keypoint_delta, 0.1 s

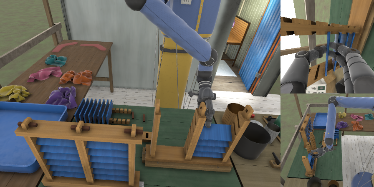R 335 575 559, -5 56 -83, 3 83 56, 2, tips 0 -11 176, 15 13 178, -15 13 177. Base. Camera 1613, 2 59 81, 100 -4 0

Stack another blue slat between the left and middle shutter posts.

R500500500500496496500504502t500497500i500503500m500503500 B500500500
